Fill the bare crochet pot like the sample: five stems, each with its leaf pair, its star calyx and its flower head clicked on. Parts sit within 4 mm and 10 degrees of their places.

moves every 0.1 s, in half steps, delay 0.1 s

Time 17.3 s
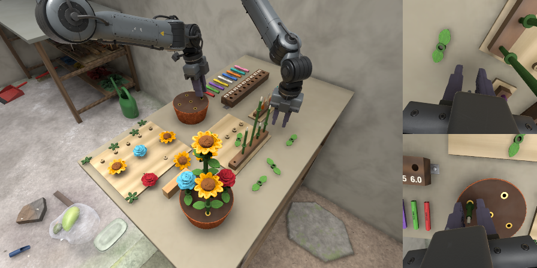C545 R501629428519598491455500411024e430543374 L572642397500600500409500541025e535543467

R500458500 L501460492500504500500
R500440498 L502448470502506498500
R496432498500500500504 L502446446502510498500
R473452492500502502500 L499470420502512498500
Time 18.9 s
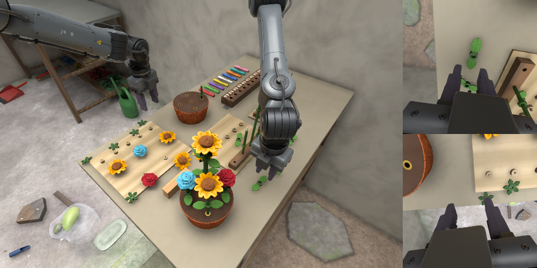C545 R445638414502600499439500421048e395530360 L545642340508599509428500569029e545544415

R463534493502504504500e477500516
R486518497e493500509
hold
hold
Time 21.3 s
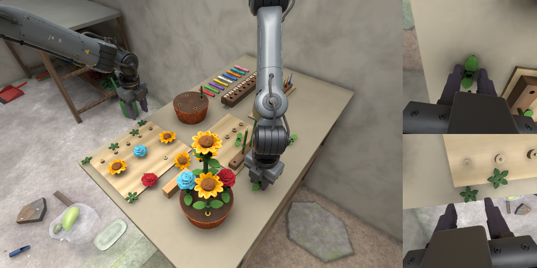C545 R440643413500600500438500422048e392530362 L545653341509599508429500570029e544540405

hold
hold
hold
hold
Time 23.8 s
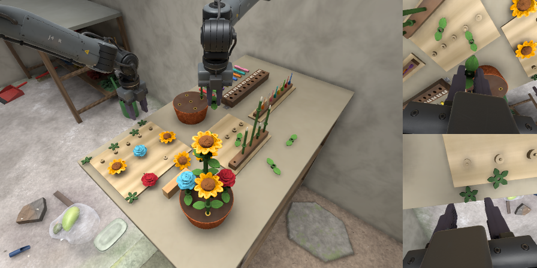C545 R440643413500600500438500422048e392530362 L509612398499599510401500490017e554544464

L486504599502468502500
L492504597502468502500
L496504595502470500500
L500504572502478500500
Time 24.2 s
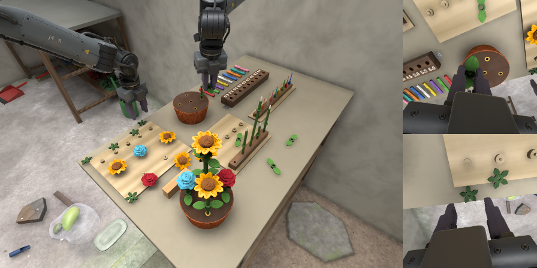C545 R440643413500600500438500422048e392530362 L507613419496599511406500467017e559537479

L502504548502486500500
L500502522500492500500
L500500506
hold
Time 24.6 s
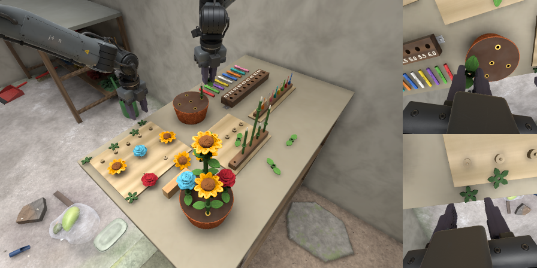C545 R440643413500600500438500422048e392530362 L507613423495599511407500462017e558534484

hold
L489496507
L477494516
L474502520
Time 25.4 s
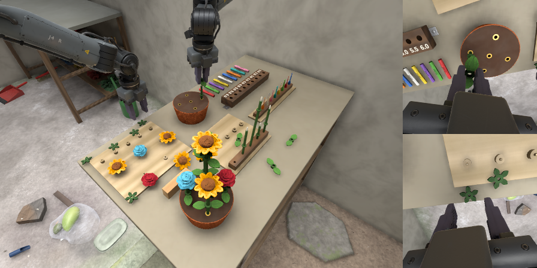C545 R440643413500600500438500422048e392530362 L501618428495599511407500463017e555535484

L500524500
hold
hold
L500500502
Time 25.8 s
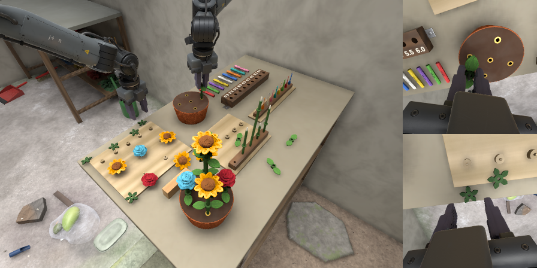C545 R440643413500600500438500422048e392530362 L501621428495599511407500463017e552534486

hold
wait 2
R502514500 L502510500
R502528500 L502520500
R502536502 L500522500
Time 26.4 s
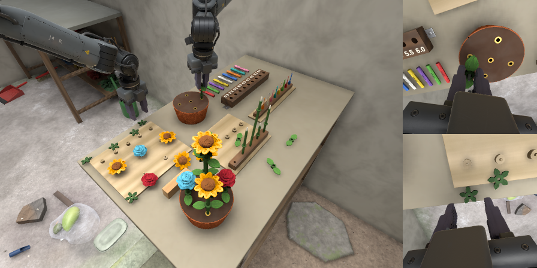C545 R440645413500600500438500422048e393532363 L501623428495599511407500463017e550534487

R500538500500500498500 L498520498
R500532500 L500518500
R500520502 L500518500
R502512500 L500518500
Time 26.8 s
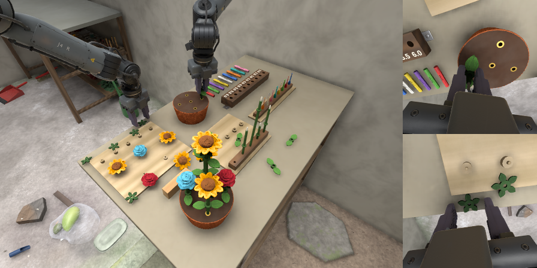C545 R440653414501600500438500422048e396534366 L501628428495599511407500463017e546534488

R500506498 L502516500
L500508500
hold
hold
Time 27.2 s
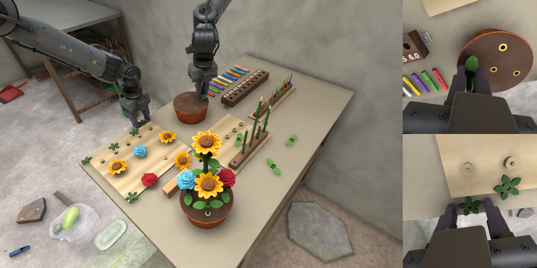C545 R440654413501600500438500422048e396535366 L501630428495599511407500463017e545534488

R500500500500500500482 L500500500500500500513
hold
hold
hold
hold
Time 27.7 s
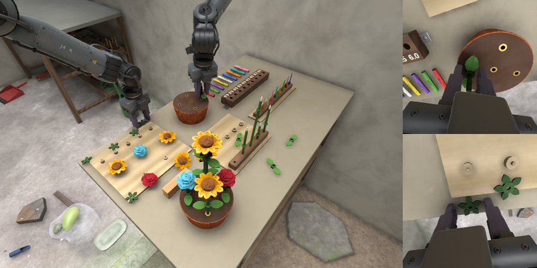C545 R440654413501600500438500422038e396535366 L501630428495599511407500463030e545534488

hold
hold
hold
R500500498500500500490
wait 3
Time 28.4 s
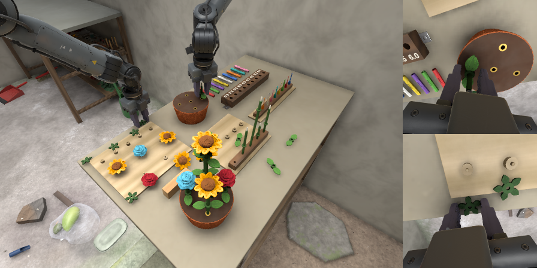C545 R440654413501600500438500422037e396535366 L501630428495599511407500463030e545534488

L500480498
R500496500 L500456498
R506482502500504500500e499496492 L500438498
R516464503500508500500 L502432498500500498500
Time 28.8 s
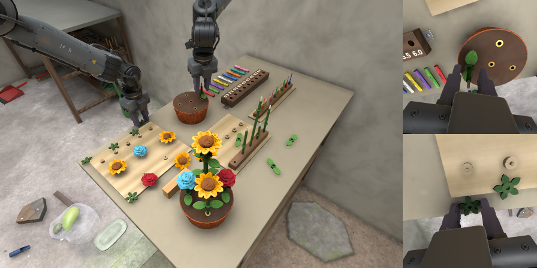C545 R441651413501600500436500423037e396534365 L501619428495599511407500463030e552534486

R539450505500514500500 L511450491498500498500
R559440509500520502500 L524474480496500498497
R572440516500524502500 L543492462490502497497
R577444514500526500500 L563502439483502493500
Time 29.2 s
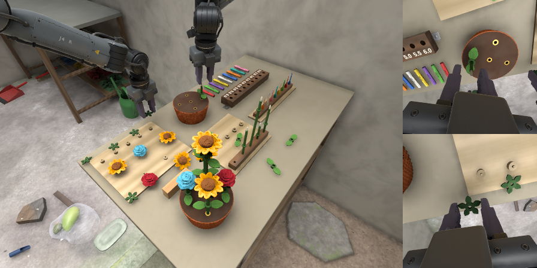C545 R452639415500600500426500432037e394534368 L506614423497600506407499463030e561535482

R583448513500526500500e513522539 L574510428481502492500
R586450515500526500500 L578512423479502492495
R586452515500526500500 L578514425477504494500
R584454515500526500500 L576516425477504494500
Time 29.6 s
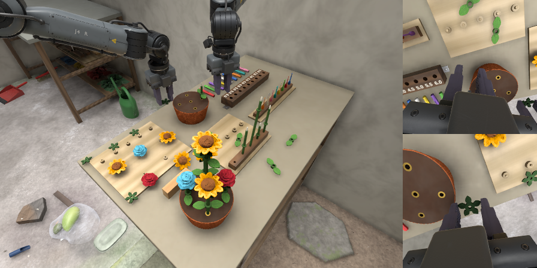C545 R473627419500600500413500451037e397540379 L526617404503599489406499465025e559533486

R586454515498526500500 L576516425479502492500
R587454513498528500500 L578514423479502492500
R585454513500526500500 L578512425479502492500
R577460514500524500500 L573514432479502492500
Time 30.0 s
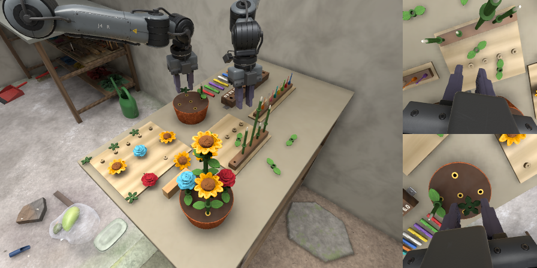C545 R490618422500600500406500467037e407545394 L541620390509597476406500467025e557534484

R561472511500518498500 L556510445483502493500
R541484507500512498500 L537506463490502497500
R516494503500506500500 L517504483
L503500494498500500500
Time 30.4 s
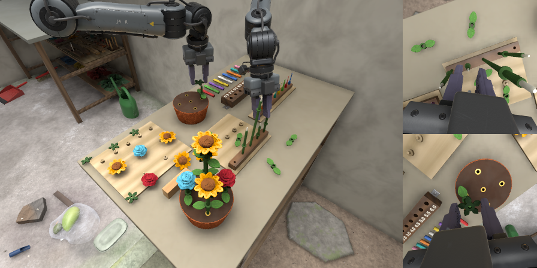C545 R499614424500600500403500477037e414547398 L550622381511594468405500468025e558536481

R500500500
hold
R502498502
R503494514
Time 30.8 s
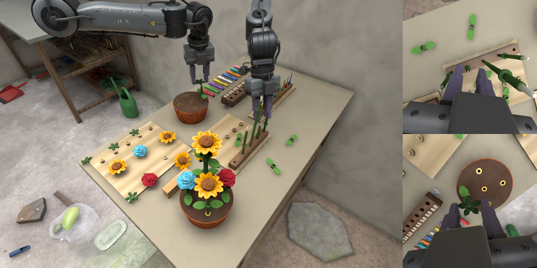C545 R500613424500600500403500477037e414547398 L550622381511594468405500468025e558536481

R506492526
R508508525
R505528516
R500532506
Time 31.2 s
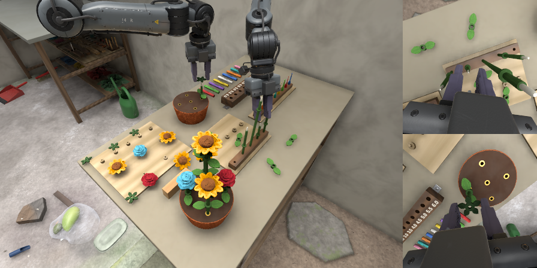C545 R501617428500600500403500477037e417547398 L550622381511594468405500468025e558536481

R500524502
R500512500
hold
R500500500
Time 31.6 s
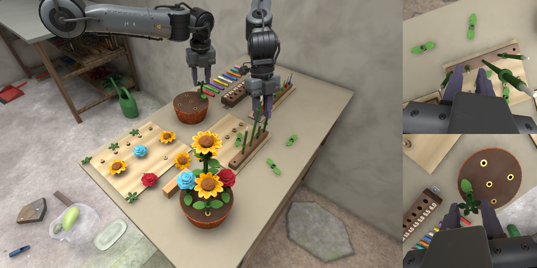C545 R501619429500600500403500477037e418547397 L550622381511594468405500468025e558536481

hold
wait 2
R500502500 L500516502
R500504500 L500532502
R500506500 L500540500
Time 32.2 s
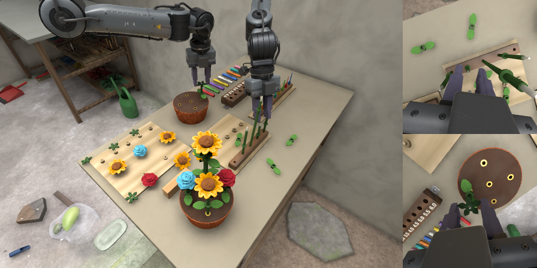C545 R501619429500600500403500477037e418547397 L550624382511594468405500468025e557537481

R500506500 L500542500
R500506500 L500536500
R500506500 L500524500
L502512500
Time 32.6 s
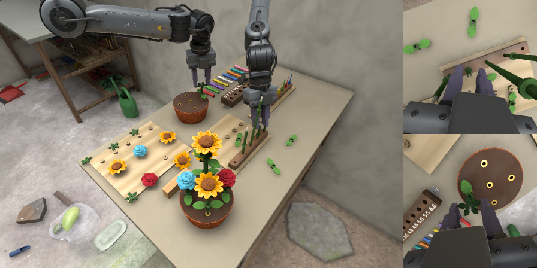C545 R501621429500600500403500477037e418547397 L550633381511594468405500468025e555538478

hold
hold
R500500500500500500511 L500500502500500500475
hold
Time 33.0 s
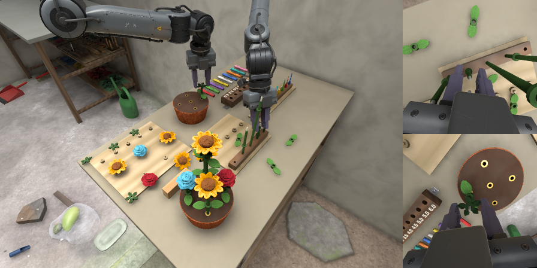C545 R501621429500600500403500477037e418547397 L550633382511594468405500468025e555538478

L500500500
hold
hold
hold
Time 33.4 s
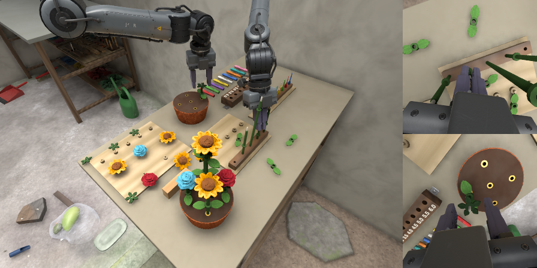C545 R501621429500600500403500477048e418547397 L550633381511594468405500468006e555538478

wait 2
R500480500 L500480500
R496464496500500500503 L498458500500502500500
R480468480 L494434502502508500500
R460480457498498500506 L487416507502514500500
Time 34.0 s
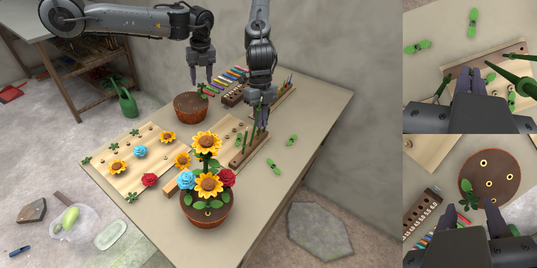C545 R499615427500600500403501477048e415547397 L549625382510594468404500470006e557536481

R443498436 L465414517502522500500
R434514427500496500505 L444426529504528500500
R429522424 L427446538504532500500e543480512
R431526423500498502504e437480493 L415468545504536500500e544484502
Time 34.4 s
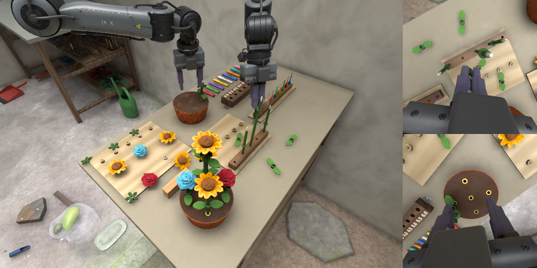C545 R485617411500600500403500474056e399543395 L538608387504595468401501490006e565531486

R431528423500496502500 L414486547504536502500e534492493
R431530423500496500503 L412498547502534502500e521498488
R430532426 L410506548502536502500
R432534425500496500500 L412512547500536500500
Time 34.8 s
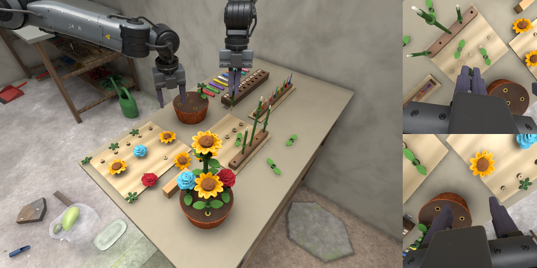C545 R470623394500600500404500472063e387538393 L519607398495595470402500518006e570530484

R434534425 L412514547500536500500
R431534423500498500500e467476471 L410514548500536502500
R434538427500496500500 L411516545498534502500
R440538431 L414516547498534502500
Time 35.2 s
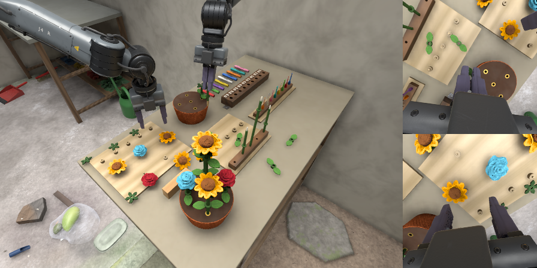C545 R457630380500600500405500470063e380533387 L501610407487595472409500541006e566533482

R454534452500498500500 L414514549496534502500
R471528468 L419514545496532502500
R489516485 L437510533498526502500
L458506522498518502500
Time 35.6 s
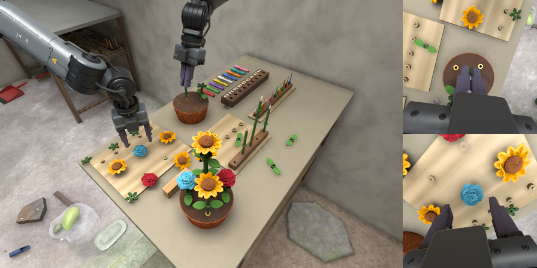C545 R448637370500600500405500468063e378532385 L481613417479594474423500563006e561536481

L481504512
L494500504
hold
hold
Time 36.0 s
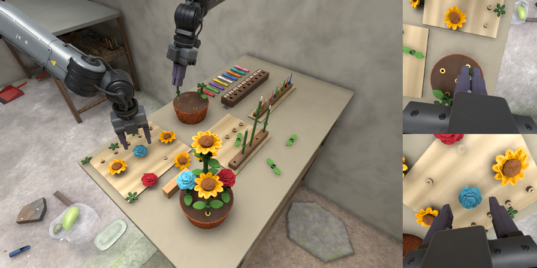C545 R448637370500600500405500468063e378532385 L479614419477594474425500566006e560536480

L500512500
L500524500
L500524500
L502516500
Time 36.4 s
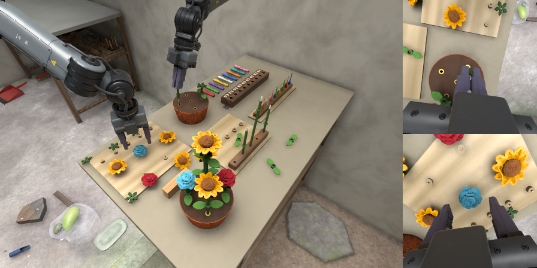C545 R448637370500600500405500468063e378532385 L479617419477594474425500566006e559536480

L502510500
hold
hold
hold
R498514500 L500506500
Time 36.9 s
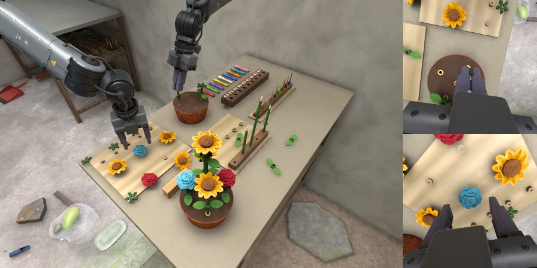C545 R448637370500600500405500468063e378532385 L479619419477594474425500566006e559536480

R498530500498500502500 L500514500
R500538500 L500516500
R502540502 L500514500
R498534500 L500512500
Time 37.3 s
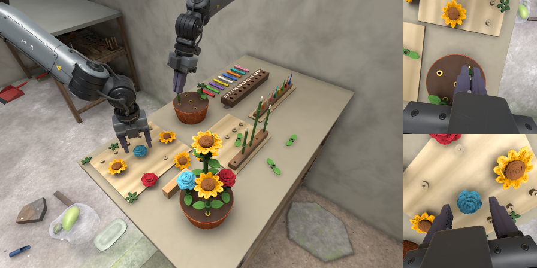C545 R448644370499600499405499468063e382534385 L479622419477594474425500566006e558537480

R500522500 L500510500
R500510500 L500506500
R500504500
hold
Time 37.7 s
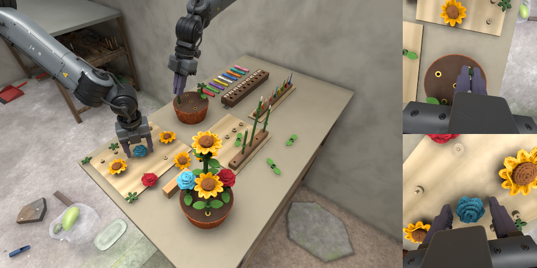C545 R448648370499600499405499468063e383535385 L479623419477594474425500566006e558537479

R500500500500500500474 L500500500500500500518
hold
hold
hold
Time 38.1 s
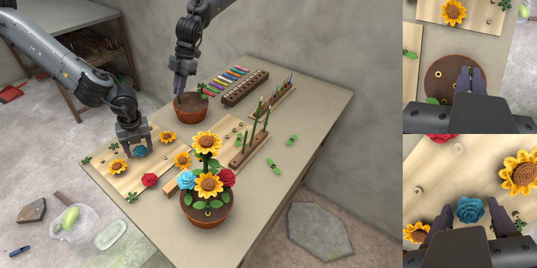C545 R448648370499600499405499468047e383535385 L479623419477594474425500566009e558537479

hold
hold
hold
hold
L500478500
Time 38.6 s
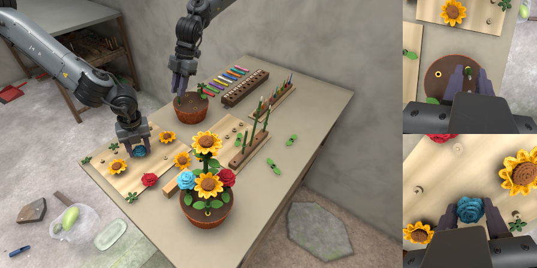C545 R448648370499600499405499468046e383535385 L479623419477594474425500566024e558537479

L500454500
L500438502
L502430498
L512440479504494500500
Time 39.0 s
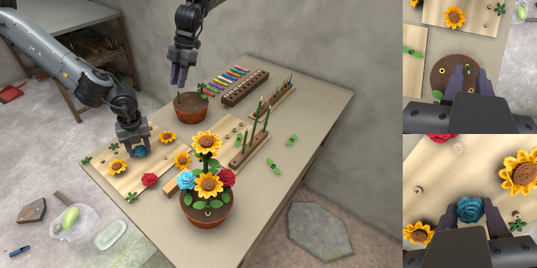C545 R448648370499600499405499469046e383535385 L479609418477594475425499566024e560536481

R500496500 L525460458508488501500
R500482500 L539476435514480501500
R504466504e484490495 L552486421516476501500
R520452518 L557492415516474501500
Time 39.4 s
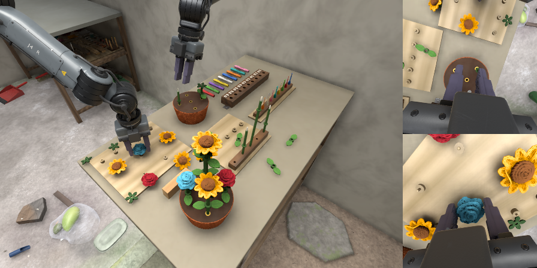C545 R449643370499600499405499468046e381534384 L489604403480596481415493553024e559537479

R539444537 L564498419518474501503
R551448554 L568500422518474501500
R559454561 L572502426516474499500
R566458567 L576504427516474497500
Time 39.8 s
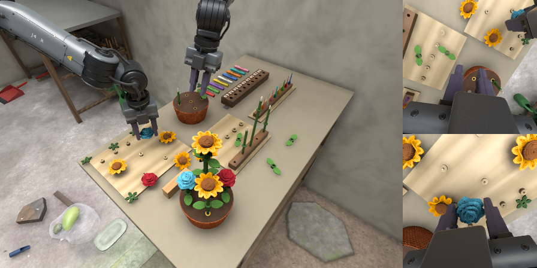C545 R461632383499600499405499468046e382535389 L504604386483598491407487533027e540539479

R568462567 L581506431516474497500
R568464567 L579506433516474497500
R568466569 L581508437516474495500
R570466568 L585514439514474495500
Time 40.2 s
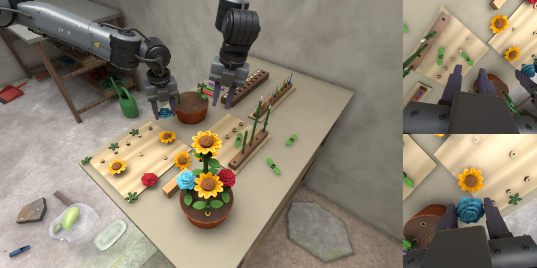C545 R476624398499600499405499469046e390540394 L522606372486599500402486512027e532544464

R568468567 L588518445514474495503
R566468569 L586526451516474495500
R568468569 L588532453515474493500
R568468567 L585542457513476493500
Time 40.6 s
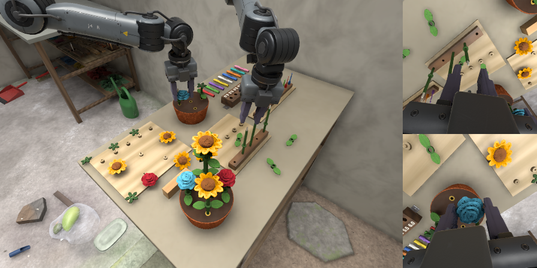C545 R488617411499600499405499469046e403545396 L539611363489599508401489494030e534547447

R563470563 L581552463511476493500
R548476550 L572566472511478493500
R531484534 L560576477511480493500
R515492515 L545586482509482493500
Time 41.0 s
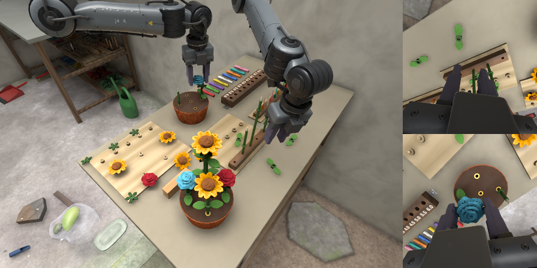C545 R500612423499600499405499468046e414547399 L557628355491598516403496474030e539547431

L531588489507484493500
L516572497505488494500
L506548500502492496500
L502524500500496498500
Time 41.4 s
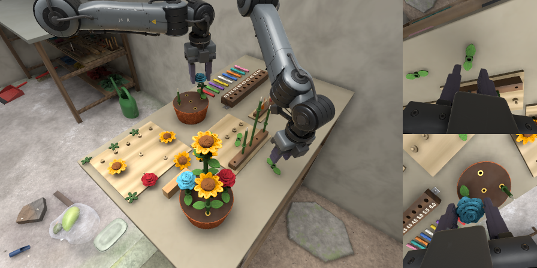C545 R500612423499600499405499469046e414547399 L560642355493598520406500466030e540545419

L500508500
hold
hold
R501492508
R503486514
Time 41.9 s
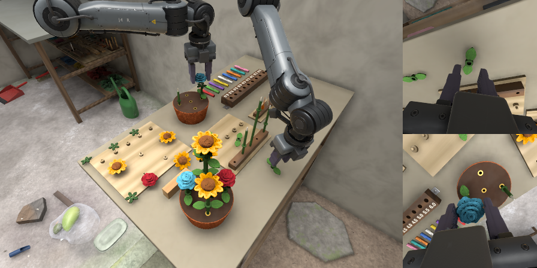C545 R500612423499600499405499469046e414547399 L560642354493598519406500466030e540545419

R506502524
R506522526
R503528518
R500522506
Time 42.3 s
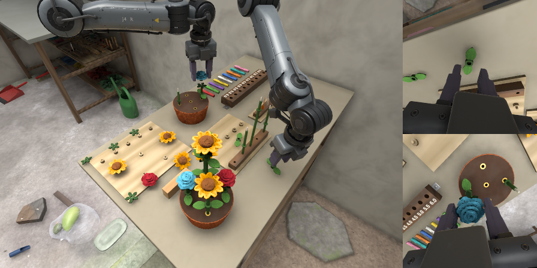C545 R501613428499600499405499469046e417548398 L560642355493598519406500466030e540545419

R500518502
R500516502
R500516500
R498518498
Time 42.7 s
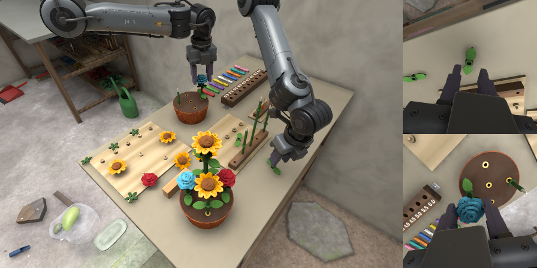C545 R501617428499600499405499469046e418548398 L560642355493598519406500466030e540545419

hold
R496512498500498500500
hold
R498506498500500500500
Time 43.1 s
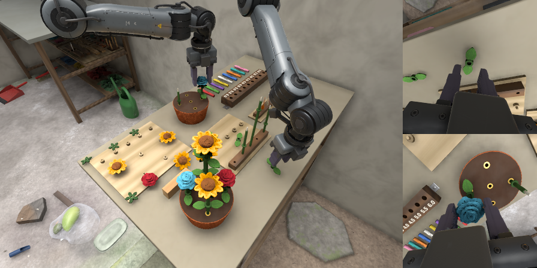C545 R501618428500600499405500468046e418548398 L560642354493598519406500466030e540545419

L500502502
L500514504
R498504498 L498526506
L497534508
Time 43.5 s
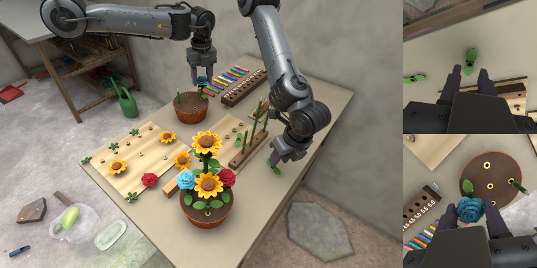C545 R501618428500600500405500468046e418548398 L560645355493598519406500466030e541545418

L497538510
R498502500 L498530506
L498520502
L500512502
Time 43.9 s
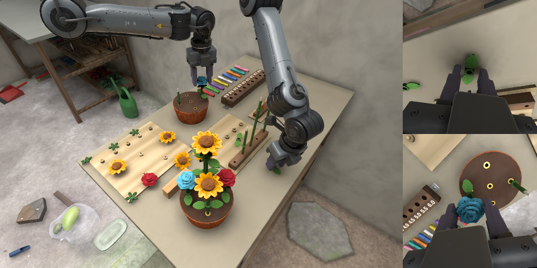C545 R501618428500600499405500468046e418548398 L559652357493598520406500466030e541544414

R498500498 L500506502
hold
hold
hold
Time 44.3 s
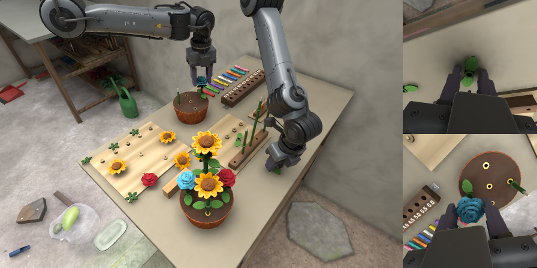C545 R501618428500600499405500468046e418548398 L559653357493598519406500466030e542543414

R500500500500500500518 L500500500500498500482
hold
L500500500
hold
hold
